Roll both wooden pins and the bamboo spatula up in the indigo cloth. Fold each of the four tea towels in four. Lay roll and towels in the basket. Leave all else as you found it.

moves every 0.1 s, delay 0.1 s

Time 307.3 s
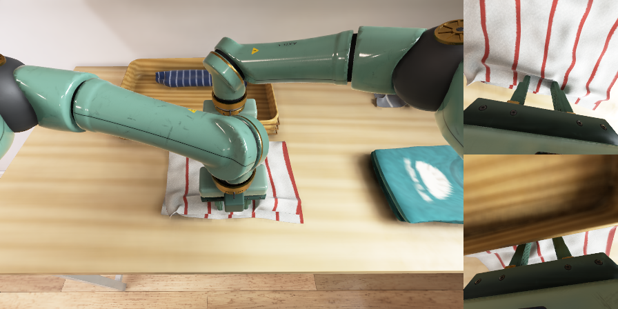C555 R499614335500600495600500502042e559538303 L501613296500600505600500502042e430546304 E500554

R500502499
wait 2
R501503499
L500502499
hold
L500503499
R500502499
R500502499500500500496 L500503499499500499495
hold
R501503499 L500503499500500500500
hold
R501502499499500500495 L500502499500500500496
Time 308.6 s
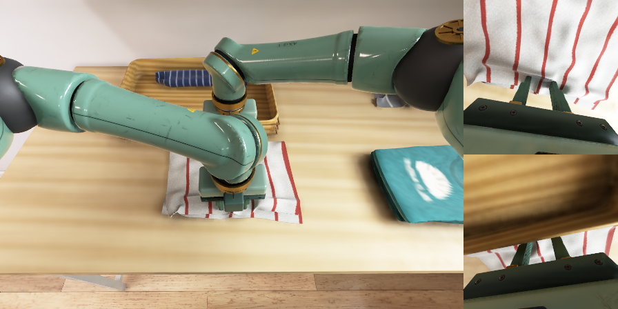C555 R499614335500600495600500502038e559538303 L501613296500600505600500502037e430546304 E500554

hold
R500503499 L500503499
hold
R500502499500500500496 L500503498500500500495
hold
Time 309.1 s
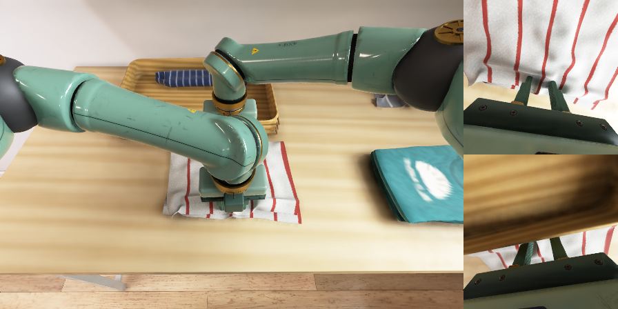C555 R499614335500600495600501502029e559538303 L501613296500600505600500502029e430546304 E500554

R501503498
L500502499
R500502499500500500495 L500502498499500499495
R500502499
R500503499 L500503499500500500500
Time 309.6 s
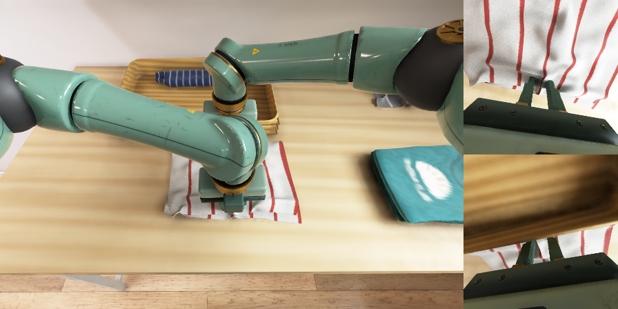C555 R499614335499600495600501502025e559537303 L500613295500600505600499502025e430546304 E500554

hold
R500502499499500500496 L500503498500500500495
R500502498
R500503498
R501503499500500500497
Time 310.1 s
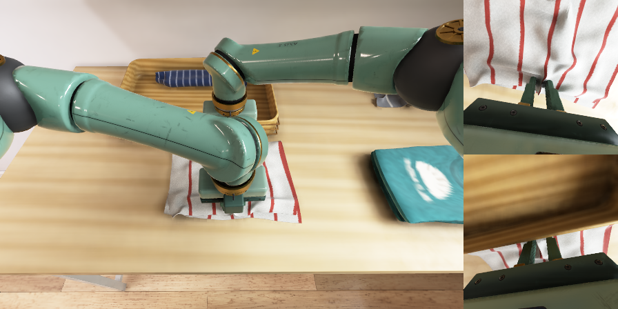C555 R499614335500600495600501502021e559537303 L501613295500600505600500502020e430546304 E500554

R501503499500500500495 L500502498499499500496
R500502499
L500503499500500500500
R500503498
R500503498500500500495 L500502499500500500495
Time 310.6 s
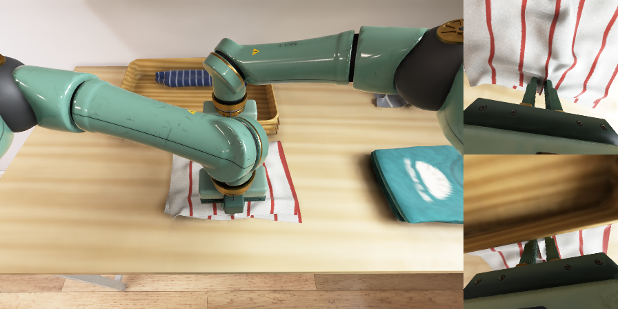C555 R499614334500600495600500502017e559537303 L500613295500600505600500502017e430546304 E500554

R500502499
L500503499
hold
R501503499499500500494 L500503498500500500494
R501503498499500500494 L500502498500500500494
R500502498500500500495 L500503498
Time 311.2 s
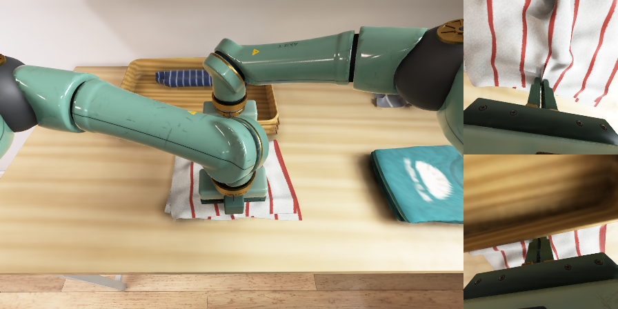C555 R499614334500600495600500502004e559537303 L501613295500600505600500503005e430545304 E500554

hold
R500503499
hold
L500502499
R501502499
L500503499
hold
hold
R500503499
L500502499
hold
hold
L500503499
R500502499
hold
hold
R500503499 L500502499
hold
hold
R500502499 L500503499
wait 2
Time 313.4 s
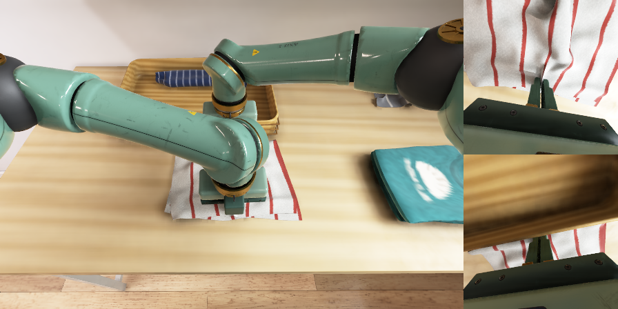C555 R499614334500600495600500502003e560537303 L501613295500600505600500503004e430545304 E500554

hold
R500503500 L500502499
hold
L500503499
hold
R500502499
hold
hold
L500502499
R500503500
hold
L500503499
R500502499
hold
hold
R500503500
L500502499
hold
R500502500
L500503499
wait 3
R500503499 L500502499
hold
L500503499
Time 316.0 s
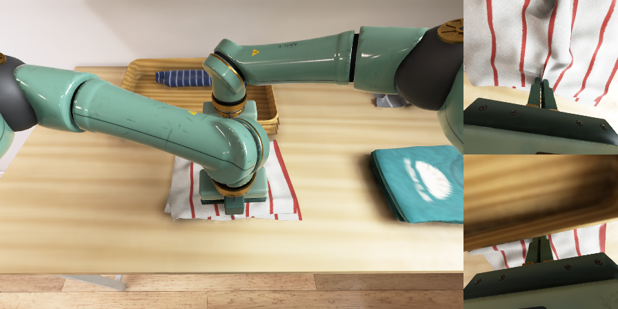C555 R499614334500600495600500502003e559537303 L501613295500600505600500503004e430545304 E500554

R501502499
hold
L500502498
hold
R500503499 L500503499
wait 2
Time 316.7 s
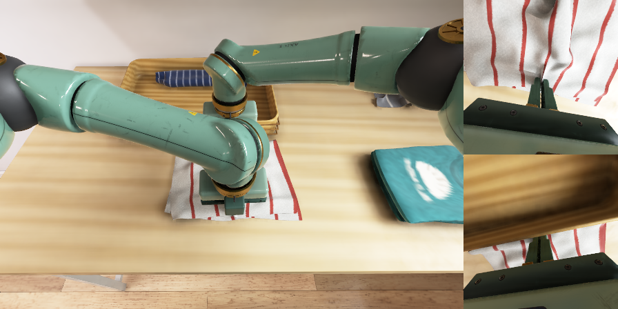C555 R499614334500600495600500502003e560537303 L501613294500600505600500503004e430545304 E500554

L500496499500500500504
L500493498500501499522
L500495497501501499500
L499497495503500500520
L500498493504500500500
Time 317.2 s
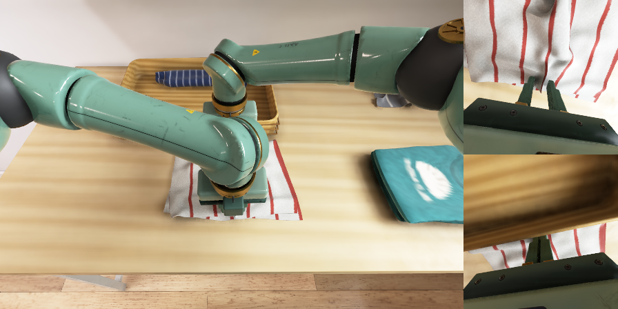C555 R499614334500600495600500502003e560537303 L500611293501600507600499502041e430544304 E500554

L500499492504500500500
L500501493504500500500
L500503495503500500500
L500503497
hold
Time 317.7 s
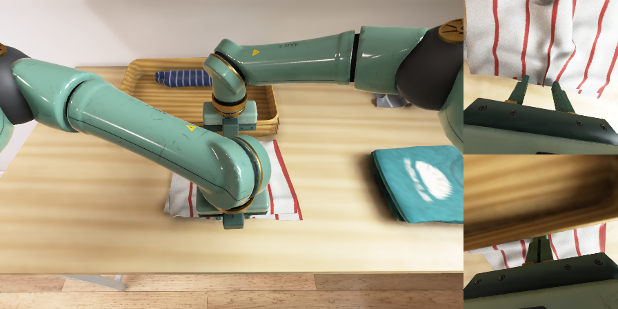C555 R499614334500600495600500502003e560537303 L500612290501599513600499502046e432543304 E500554

hold
hold
hold
hold
L500501501
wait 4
L500501500
L500503500
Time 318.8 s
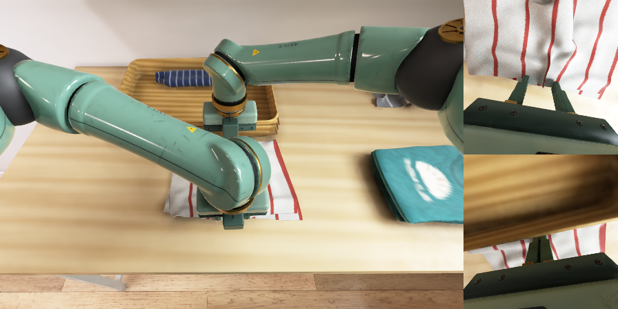C555 R499614334500600495600500502003e560537303 L500613290501599513600499502046e432543304 E500554

L500503500
L500503500
L500503500
L500503500500500500490
hold
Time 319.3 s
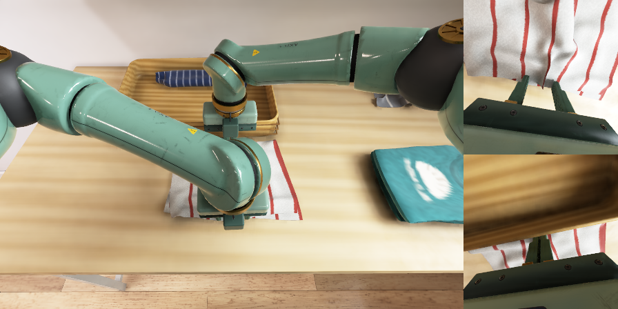C555 R499614334500600495600500502003e560537303 L500613290500599513600499502042e432544304 E500554

hold
L500502500
L500502500500500500492
L500503500
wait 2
L500502500500500500490
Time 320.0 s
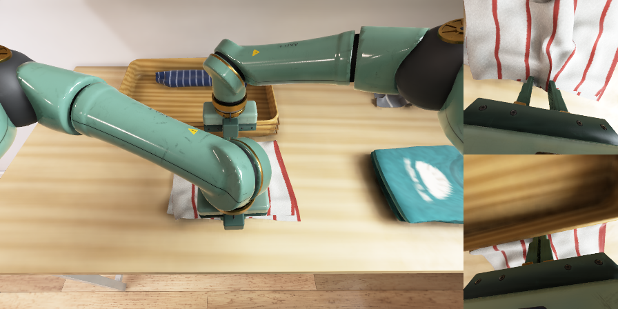C555 R499614334500600495600500502003e560537303 L500613290500599514600499502029e432544304 E500554

L500503500500500500490
hold
hold
L500502500500500500492
hold
hold
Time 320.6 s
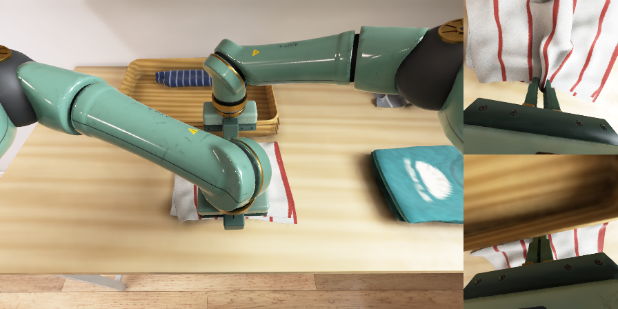C555 R499614334500600495600500502003e560537303 L501613290500599514600499502012e432544304 E500554

L499503500
L499503500500499500494
L500503500500499500494
hold
hold
hold
hold
L500502500
hold
L500503500
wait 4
L500502499
hold
L500503500
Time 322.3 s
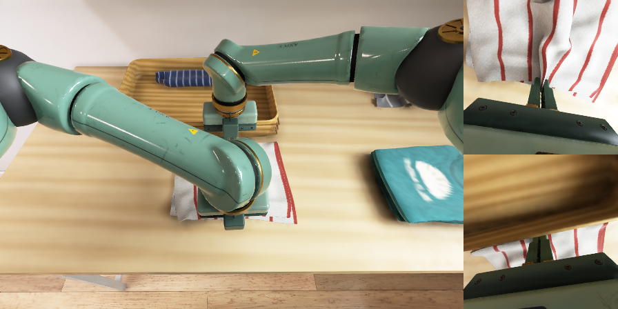C555 R499614334500600495600500502003e560537303 L501613290500599514600499502004e432543304 E500554

hold
hold
hold
hold
L500502500
hold
hold
hold
L500503500
hold
hold
hold
hold
L500502500
hold
L500503500
hold
hold
hold
hold
L500502500
hold
L500503500
hold
hold
hold
hold
hold
L500502500
hold
hold
L500503500
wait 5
L500502500
hold
L500503500
hold
hold
R500498499499500500500 L500498500499500500500
R500493500498499500500 L500493500498500500500
R500487500498499500500 L500489500497500500500
R500485499 L500486499
R500485500498499500500 L500485500498499500500
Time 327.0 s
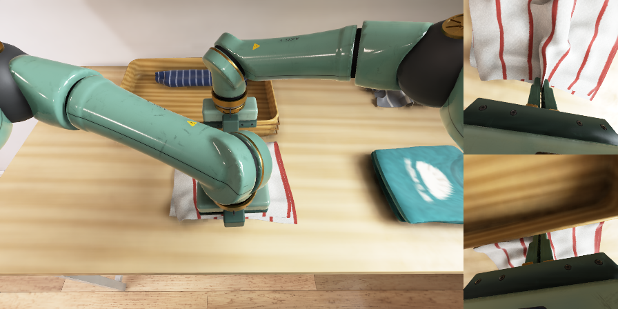C555 R499611334500600493600500503003e560535302 L500611290500599511600500502004e432541304 E500554

R501484500498500499500 L500484500498500501500
R503483499501505499500 L498483499500505501500
R505481498503510500500 L496481499502510500500
R508479498504512501500 L492479499502512500500
R511479497503513500500 L490479499502513501500
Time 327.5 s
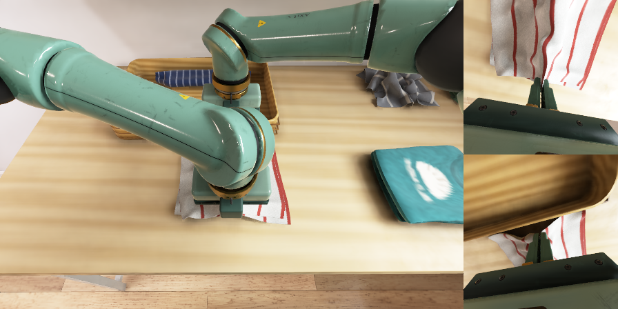C555 R500601334500600494600500495003e562530302 L500601290500599510600500495004e430534304 E500554

R512479496503513500500 L489479499502513501500e487491497
R512480496504513500500 L489480500502513501500
R511482496504513501500 L489482501503514501500
R510483495503514502500 L490484502503514502500
R511484494503515502500 L490485502503514503500
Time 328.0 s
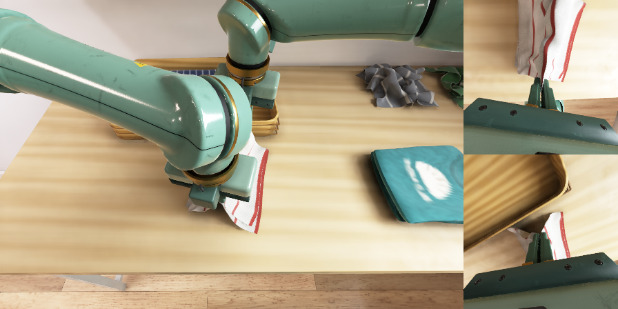C555 R506591332498600502596503471003e572522300 L494590291503599514595502470004e423528303 E500554

R511485494504516501500 L489485504503515503500
R511486493504515501500 L489486505503515503500
R510487493504515502500 L489487505503515503500
R510487493504515502500 L490487506504515503500
R510487492503515502500 L491487507504515502500e488502496
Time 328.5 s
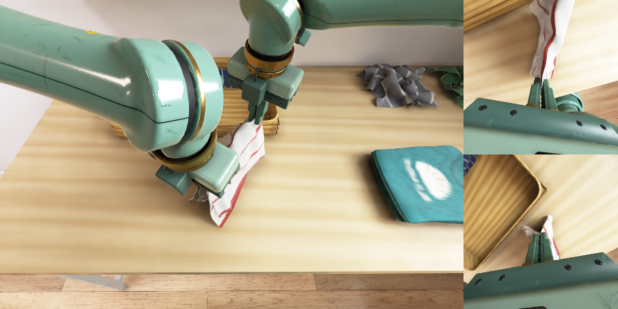C555 R512582328496599510583509445003e582518297 L488582293502598519583509444004e416524300 E500554

R509488492503515502500 L492488507503515502500
R508489493504515502500 L492489507503515503500
R507489493504515502500 L493489507504514504500
R506489492504515503500 L494489508505514504500
R505489492504514504500 L495490509505514505500
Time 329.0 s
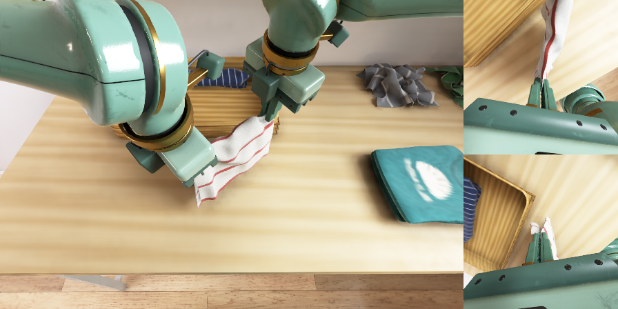C555 R517576324496598518563517424003e589515293 L483576297504597525563517424004e410524298 E500554

R505490493504513505500 L495490510504513505500
R506490493504514505500 L495490511504513505500
R505490493505514504500 L495490512505514505500
R504490492505514504500 L495491512505514504500e495506498
R504491492504514504500 L495491513504514504500e495507498
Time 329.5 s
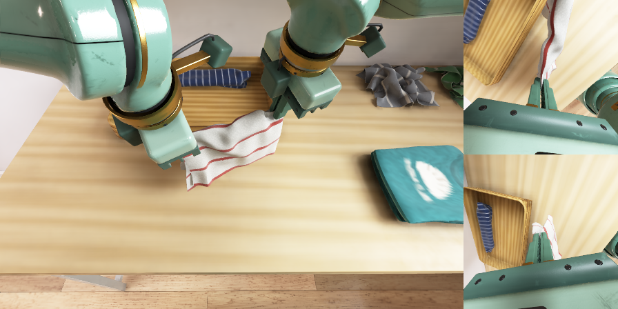C555 R520570321494596528539528412003e594513290 L481570303503595532538528412004e407523297 E500554

R504492492504514504500 L496491514505513505500e496508500
R504492492504514504500 L497492514505513505500e497507500
R503492492504514504500 L498493515505514505500
R502493492504513504500 L499493514504513504500
R501496495503508503500 L499496508503507502500
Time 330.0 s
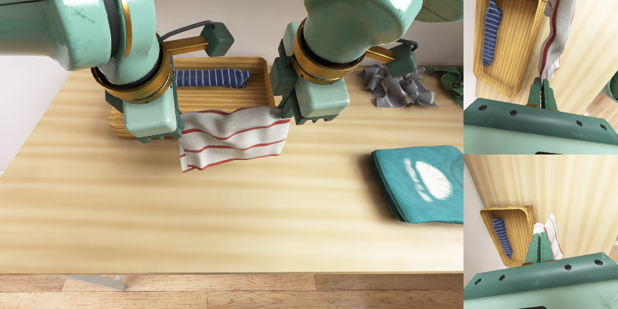C555 R522566316495593537511538408003e597511288 L479566311505592539511538408004e405528296 E500554

R501498498 L499498503501502501500
hold
L500500499
hold
hold
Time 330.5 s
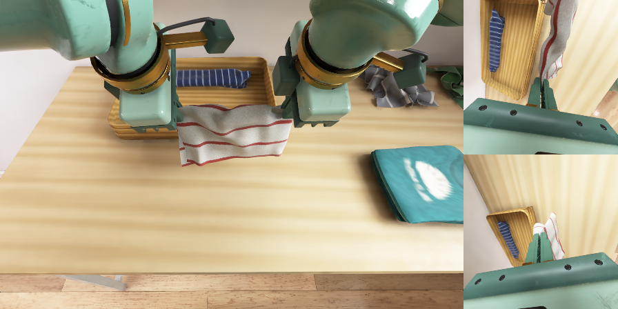C555 R522565315495592540504540409003e597511288 L479565314506591540504540408004e404529296 E500554

hold
L501499498
hold
hold
hold
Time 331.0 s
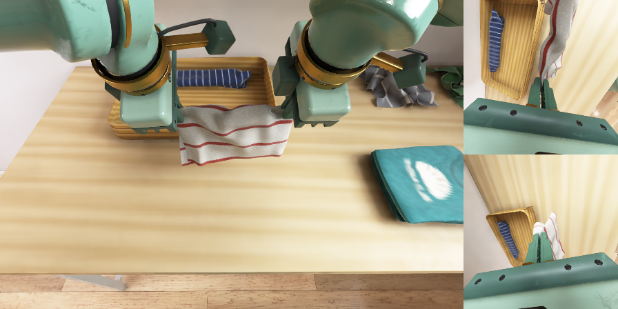C555 R522565315495592540504540409003e597511288 L479565313506591540504540408004e405529297 E500554

hold
hold
hold
hold
hold
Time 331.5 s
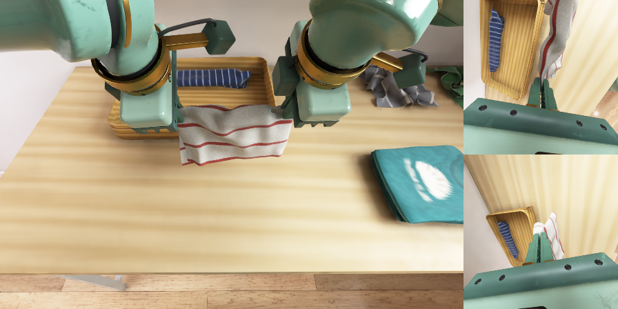C555 R522565315495592540504540409003e597511288 L479565313506591540504540408004e405529297 E500554

hold
hold
hold
R500499516503500500500 L497499516503500500500
R499499532505500500500 L496499533505500500500
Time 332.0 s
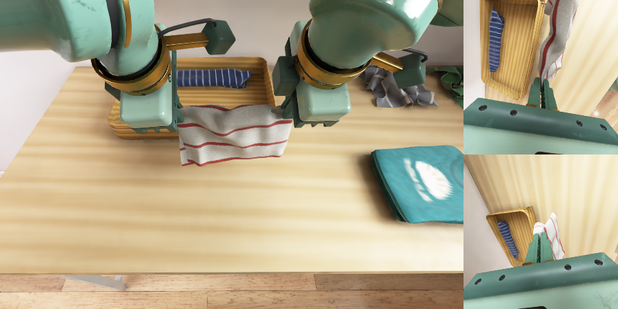C555 R522565315495592540504540409003e597511288 L479565313506591540504540408004e405529297 E500554

R499499538506500500500 L495500538506500500500
R500499538507500500500 L495499537507500500500e501520501
R499498536507500500500 L496498536507500500500
R499498535506500500500 L496499536506500500500
R500498535506501500500 L496499535507500500500
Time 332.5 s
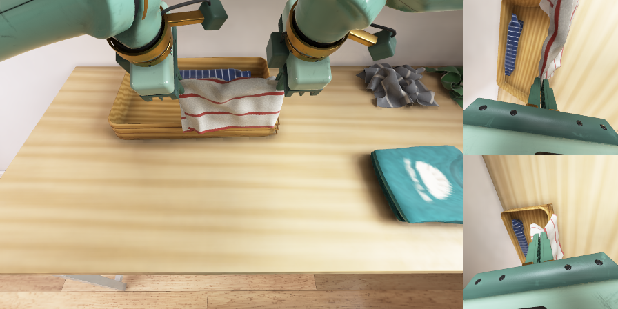C555 R522564335495587549504549413003e595513290 L478564333506587549504549413004e405538297 E500554

R500498534507501500500 L497499534507499500500
R499499533506500500500 L497499534505499500500
R500501533504500500500 L497501533504500500500
R500503533503500500500 L498503532504500500500
R499504532503500500500 L498505531503500500500
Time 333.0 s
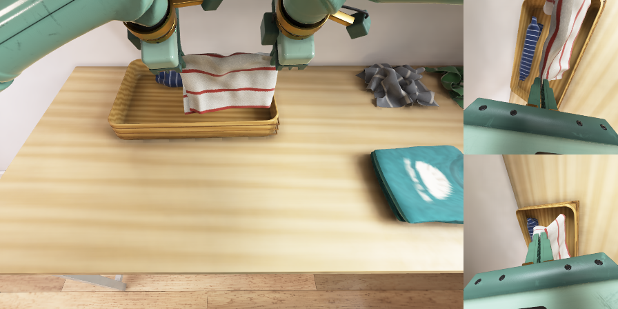C555 R522564354496582557504557418003e591516293 L477564352507582557504556418004e408545298 E500554

R499505531503500500500 L498505531503500500500
R499506530503500500500 L498506530503500500500
R499507529503500500500 L498507529504500500500
R499506529503500500500 L498507528
R499506527503500500500 L498506527503500500500
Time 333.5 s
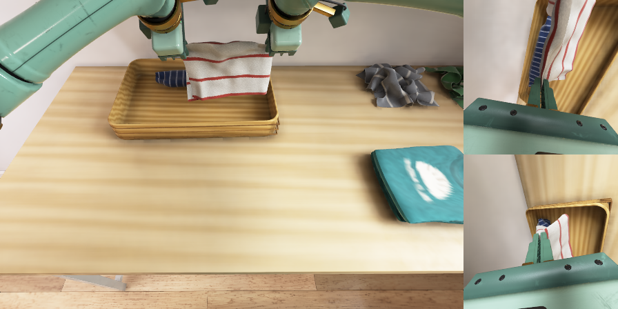C555 R522568371496580560504560420003e584521297 L476568369507580560504560420004e414549299 E500554

R500506526 L499506526
R500507525502500500500 L499507525
R499507525502500500500 L498507524502500501500
R499507524502500500500 L499508523
R499507523502500500500 L499508522502499500500
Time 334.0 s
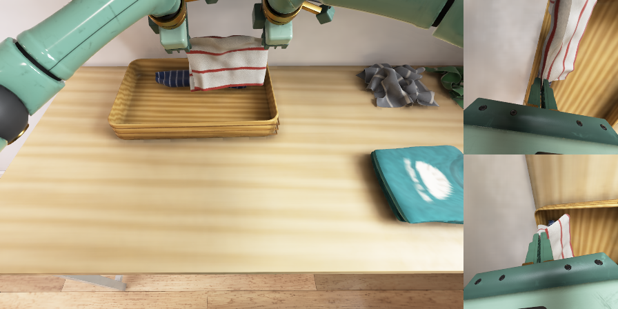C555 R521572385496578562505562422003e575526300 L476572384507578562504562422004e421550301 E500554

R499508522502501500500 L499508522503499500500
R499507520502501500500 L499507520
R500504512502500500500 L499504512
R500500504
hold
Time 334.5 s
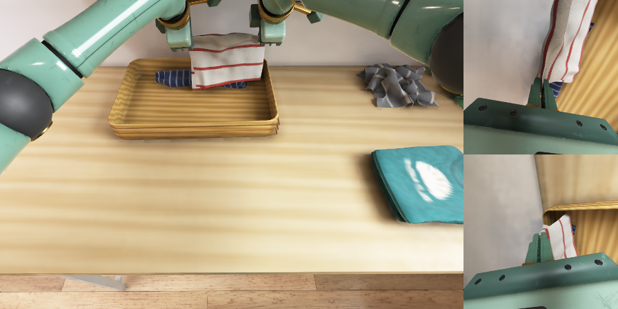C555 R521576396496577564505564423003e566531302 L476576394506577564504564423004e428550302 E500554

hold
hold
hold
hold
L500498500
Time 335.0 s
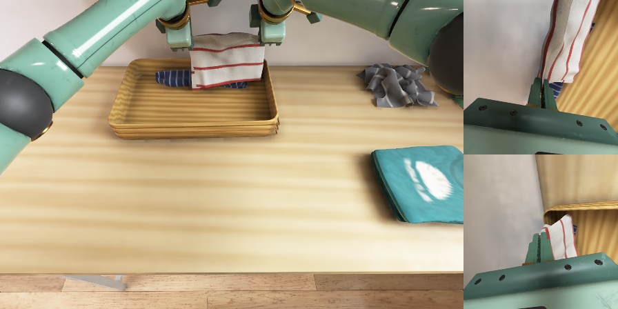C555 R521576396496577564504564423003e566532302 L476576394506576564504564424004e428550303 E500554

hold
hold
hold
hold
hold
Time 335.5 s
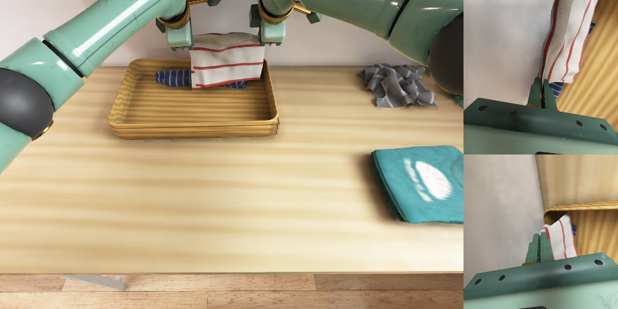C555 R521576396496577564504564423003e566532302 L476576395506576565504564424004e428550303 E500554

hold
R501492485 L500492486
R501486471499500500500 L500485472499500500500
R502483466498500500500 L500482466
R502485466 L501485467498500500500
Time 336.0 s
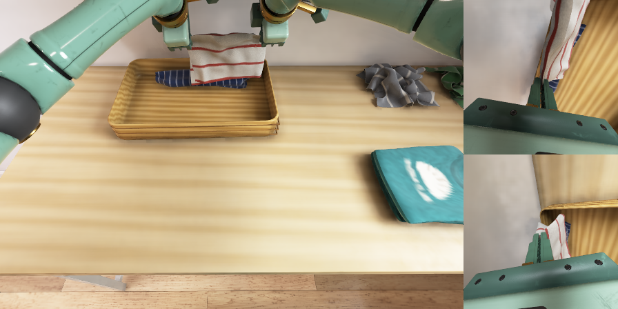C555 R521572389496577564504564423003e572528301 L476572387506576564504564423004e424551302 E500554

R502488467498500500500 L501488468
R502490467497501500500 L501489468498500500500
R502491466497501500500 L501491466497500500500
R502492465497500500500e517492493 L501492465497500500500
R502493465 L502493466497500500500
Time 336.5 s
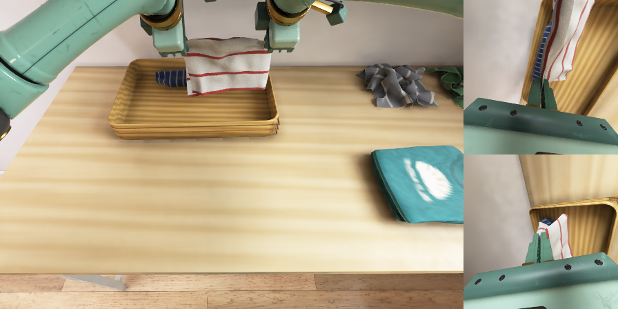C555 R521566370495579561504561421003e583521297 L476566369507579562504561421004e415550300 E500554

R502494465497500500500 L502493466497500501500
R502494465497500499500 L501494465497500501500
R501495465497500499500 L501495465497500500500
R501497466497501500500 L502496466497500500500
R502498466497501500500 L502497466497500500500
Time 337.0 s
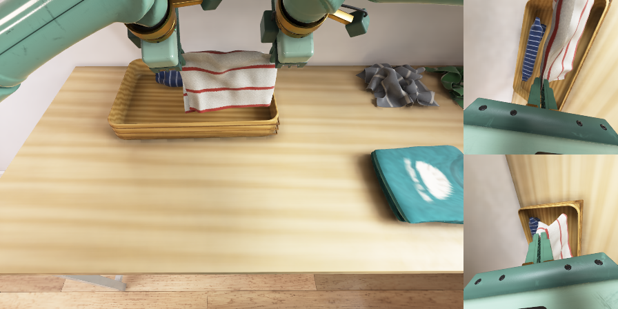C555 R522564351495582558504558418003e591516293 L477563350507581558504558419004e408546298 E500554

R502499466496500500500 L502499466495500500500
R501501465495500500500 L501501465494500500500
R501502466494500499500 L501502466494500500500
R502503467494500499500 L502503467494500500500
R502504470494500500500 L502503470494500500500
